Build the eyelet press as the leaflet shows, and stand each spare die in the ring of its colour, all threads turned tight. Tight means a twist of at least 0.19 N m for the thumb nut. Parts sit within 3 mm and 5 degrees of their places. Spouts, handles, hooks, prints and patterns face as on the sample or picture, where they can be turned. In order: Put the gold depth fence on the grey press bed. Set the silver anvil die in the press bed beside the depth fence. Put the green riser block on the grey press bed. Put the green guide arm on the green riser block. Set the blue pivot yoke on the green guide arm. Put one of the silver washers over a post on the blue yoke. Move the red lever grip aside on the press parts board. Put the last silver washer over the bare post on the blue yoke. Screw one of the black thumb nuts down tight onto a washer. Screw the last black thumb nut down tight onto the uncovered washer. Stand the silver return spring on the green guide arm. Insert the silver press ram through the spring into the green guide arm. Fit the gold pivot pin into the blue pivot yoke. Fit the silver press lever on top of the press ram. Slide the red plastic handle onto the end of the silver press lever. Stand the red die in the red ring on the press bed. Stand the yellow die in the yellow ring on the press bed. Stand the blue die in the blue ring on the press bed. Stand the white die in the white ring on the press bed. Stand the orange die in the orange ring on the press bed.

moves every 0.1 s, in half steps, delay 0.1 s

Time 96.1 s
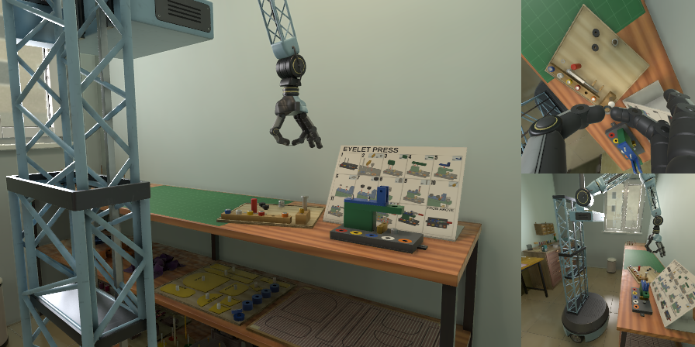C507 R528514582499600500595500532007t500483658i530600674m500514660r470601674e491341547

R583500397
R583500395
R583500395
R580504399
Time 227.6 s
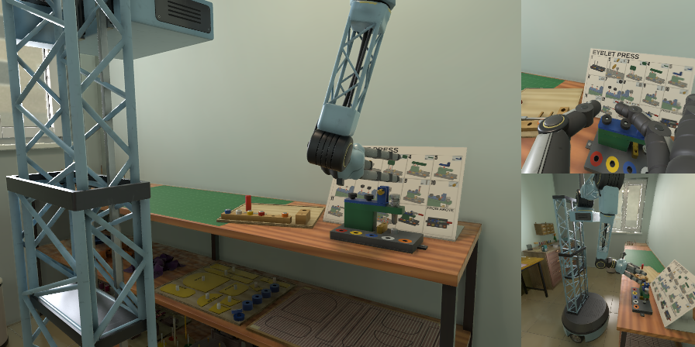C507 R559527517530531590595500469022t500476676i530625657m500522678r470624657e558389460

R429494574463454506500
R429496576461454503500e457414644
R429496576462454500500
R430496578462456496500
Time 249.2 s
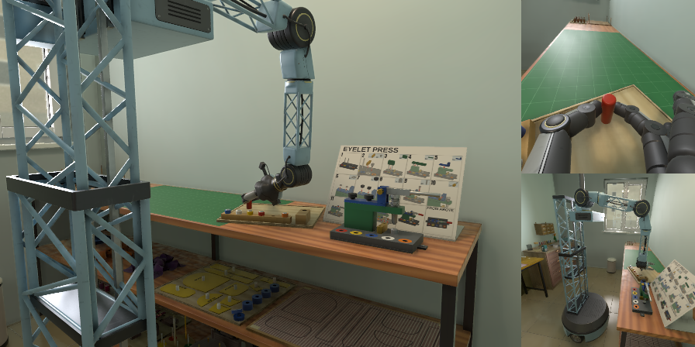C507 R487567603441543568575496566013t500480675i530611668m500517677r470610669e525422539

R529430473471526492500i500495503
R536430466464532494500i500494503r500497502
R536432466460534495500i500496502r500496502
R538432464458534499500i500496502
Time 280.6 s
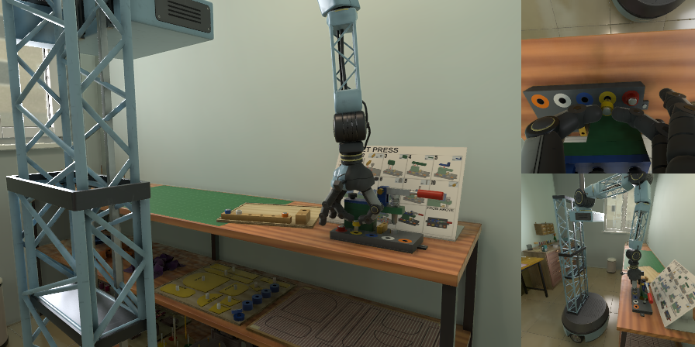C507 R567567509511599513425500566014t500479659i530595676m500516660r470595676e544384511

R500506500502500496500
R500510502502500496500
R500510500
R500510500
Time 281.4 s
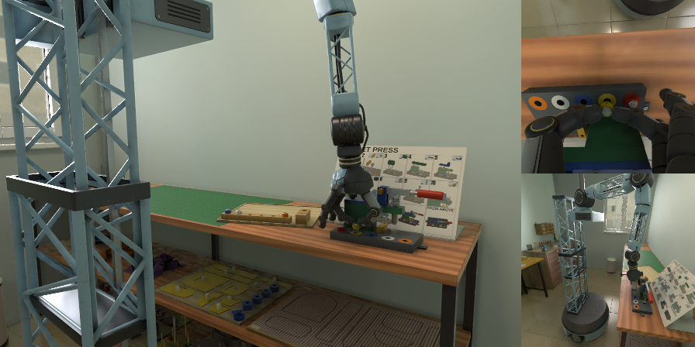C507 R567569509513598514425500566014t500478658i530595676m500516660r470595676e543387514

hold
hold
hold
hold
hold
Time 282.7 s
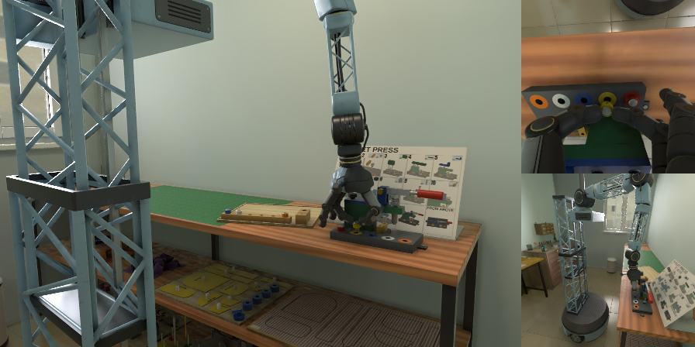C507 R567568509513598514425500566014t500478658i530595676m500516660r470595676e543386514

R498498500
hold
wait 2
R500500500496500504500
R500500500493500507500
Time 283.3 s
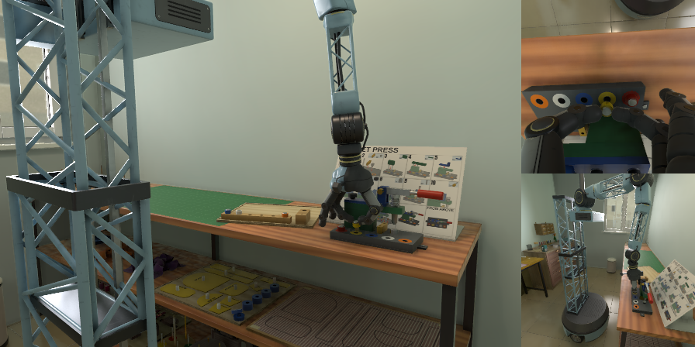C507 R567568509512599512425501566014t500478658i530595676m500516660r470595676e543386514

R500500502493500509500
R502502500495500507500
R502504500498500504500
R500508500
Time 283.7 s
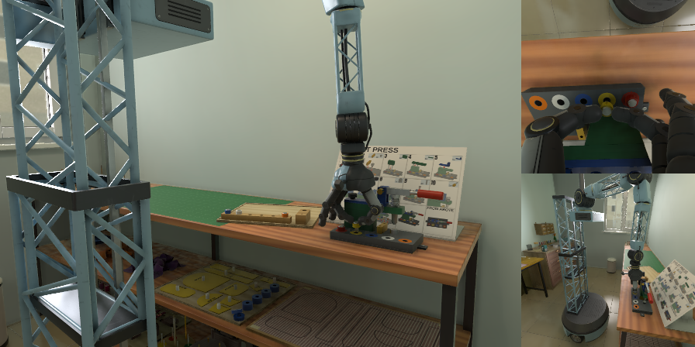C507 R567568509507599509425500566014t500478658i530595676m500516660r470595676e547385505

R498510502
R500512500
R500498500
hold
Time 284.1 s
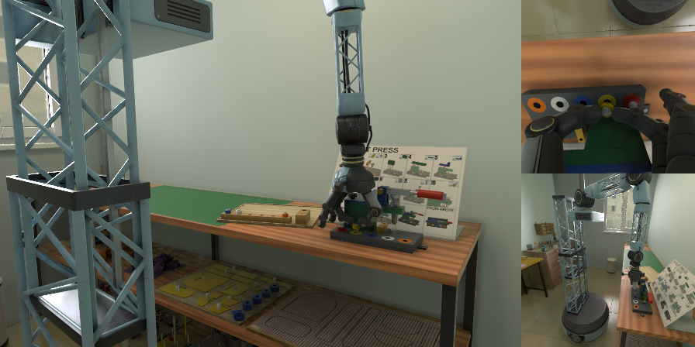C507 R567569509507599509425500566014t500478658i530595676m500516660r470595676e547386505

hold
hold
R500500500
hold
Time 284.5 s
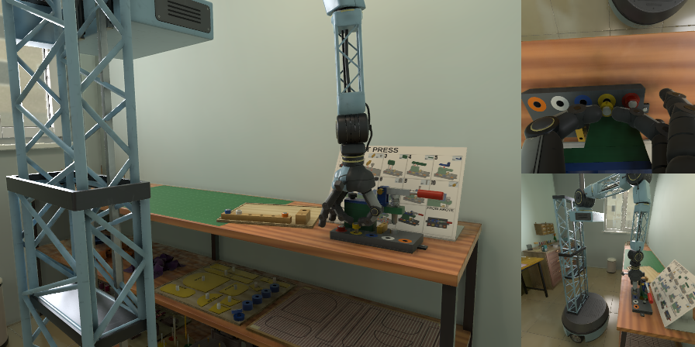C507 R567569509507599509425499566014t500478658i530595676m500516661r470595676e547385505

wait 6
R500502500
hold
R500502500
hold
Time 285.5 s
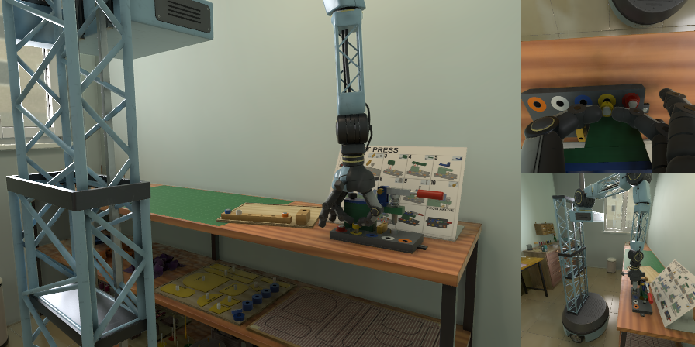C507 R567569509507599509425499566014t500478658i530595676m500516660r470595676e547385505

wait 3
R500504500
hold
R500502500
hold
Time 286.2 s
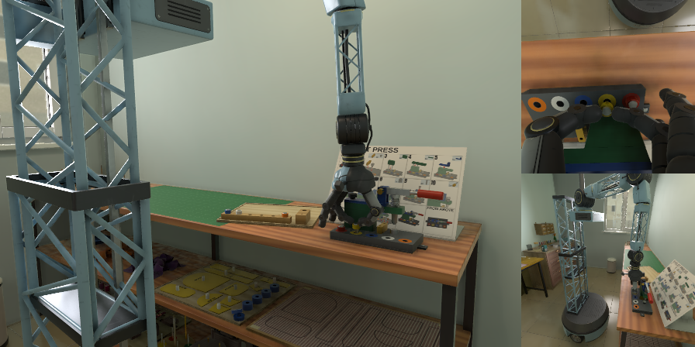C507 R567569509507599509425499566014t500478658i530595676m500516660r470595676e547385505

hold
hold
R500498500
hold
R500496500
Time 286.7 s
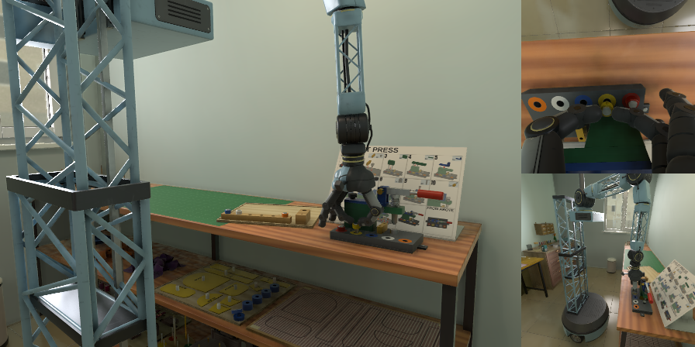C507 R567569509507599509425499566014t500478658i530595676m500516660r470595676e547385505

R500494500
hold
hold
hold
R500500500500500502500
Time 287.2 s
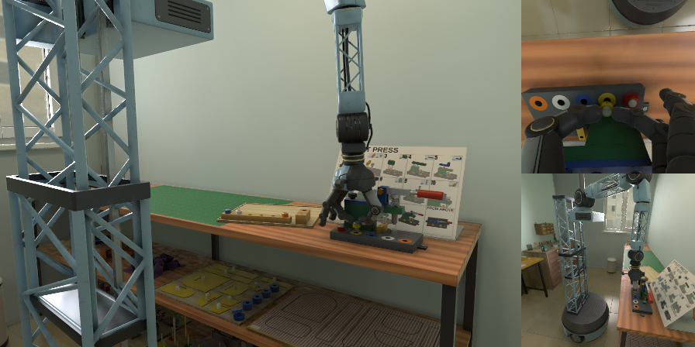C507 R567568509507599509425499566014t500478658i530595676m500516661r470595676e547384505

hold
R502502500498502502500
R500506502
R498510502500500500500
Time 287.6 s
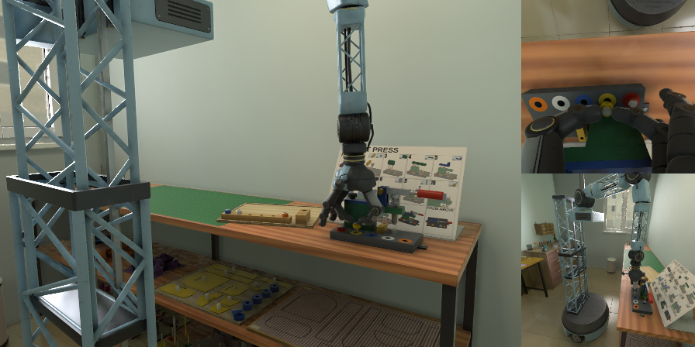C507 R567569509506600508426499567014t500478658i530595676m500516661r470595676e548384502

R498512498
R500498500
hold
hold
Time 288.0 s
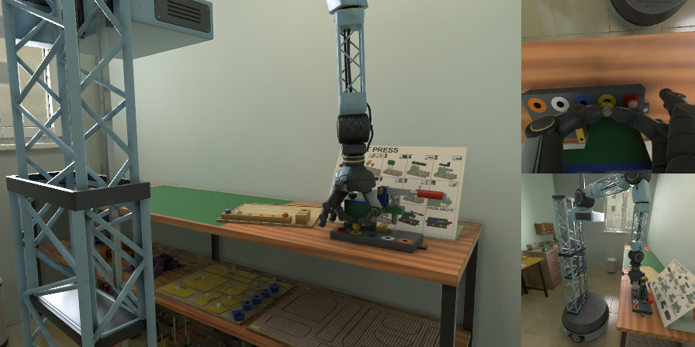C507 R567569509506599508425499567014t500478658i530595676m500516660r470595676e548385502

hold
hold
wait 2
R498500500
hold
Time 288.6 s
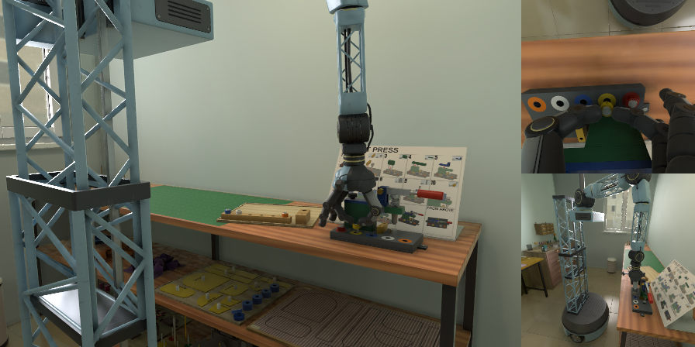C507 R567569509506599508425499567014t500479658i530595676m500516661r470595676e548385502

hold
hold
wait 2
R500502500
hold
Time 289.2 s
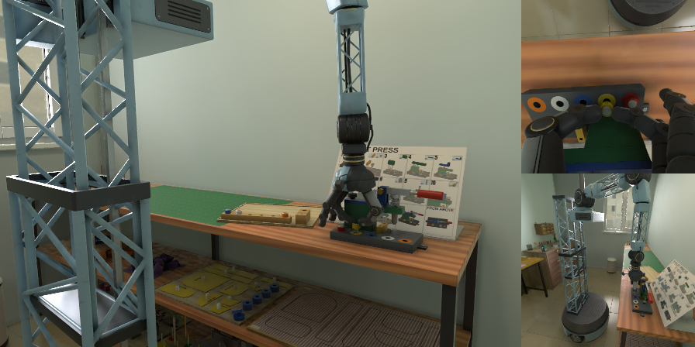C507 R567569509506599508425499567014t500479658i530595676m500516661r470595676e548385502

hold
hold
R500502500
hold
R500504500
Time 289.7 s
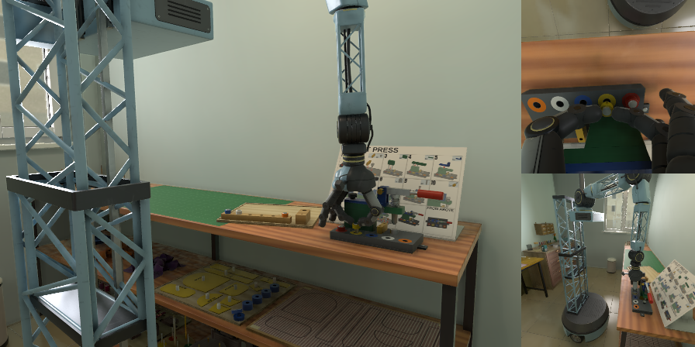C507 R567569509506599508425499567014t500478658i530595676m500516660r470595676e548385502

hold
R500502500
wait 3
R500498500
hold
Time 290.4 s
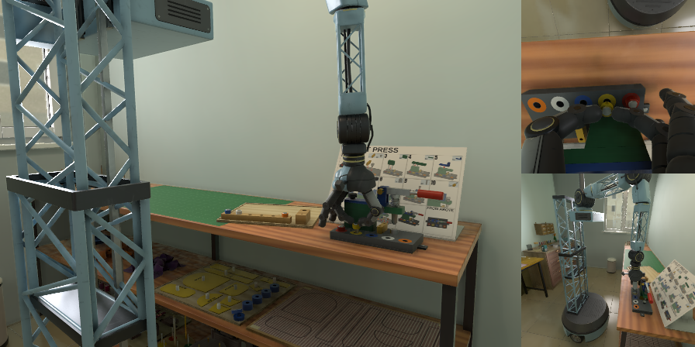C507 R567569509506599508425499567014t500478658i530595676m500516660r470595676e548385502

R500496502
hold
R500496500
hold
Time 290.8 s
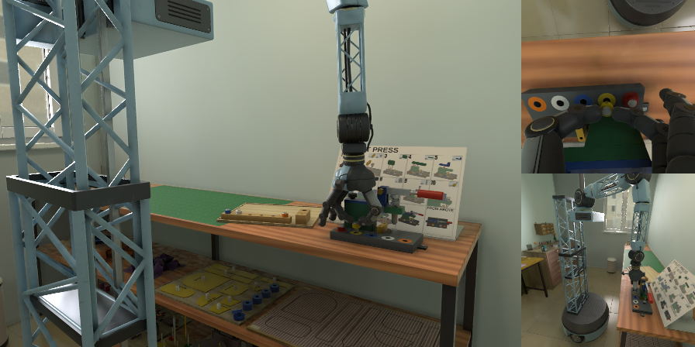C507 R567568509506599508425499567014t500478658i530595676m500516661r470595676e548384502

hold
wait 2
R498500498
R495500495
R495502495
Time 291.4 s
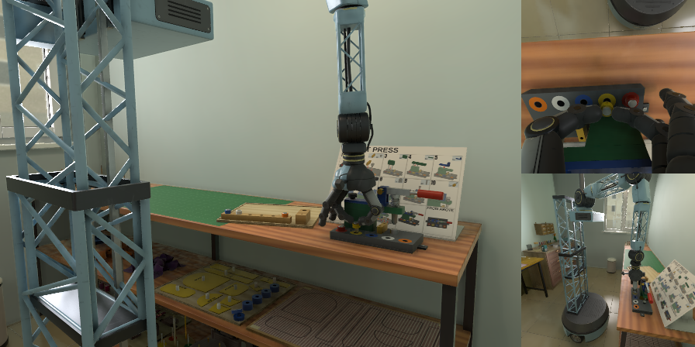C507 R567568509506599508425499567014t500478658i530595676m500516661r470595676e548384502

R498504500
R500506500
R500506500
R502506500502500498500
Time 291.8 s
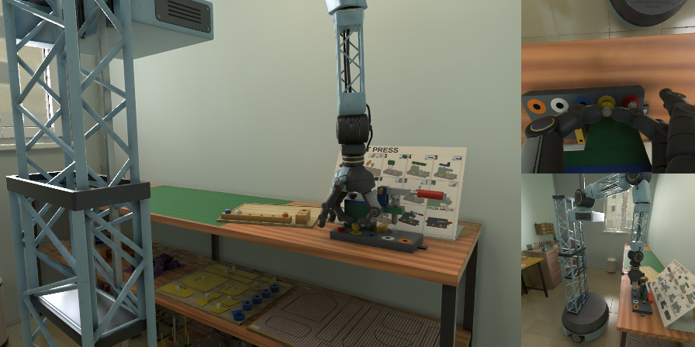C507 R566569508506599508425499567014t500478658i530595676m500516661r470595676e548385503

R504506502
R502508502504500496500
R502510502507500495500
R500510502507500495500
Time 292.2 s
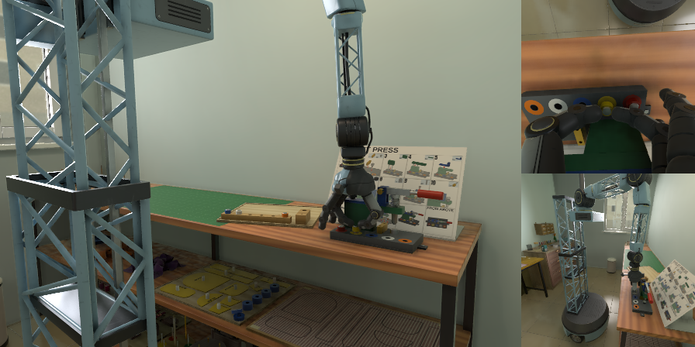C507 R567571509508599511425498567014t500479658i530595676m500516661r470595676e547388507

R500510500505500495500
R500508498
R500504498500500498500
R500498500
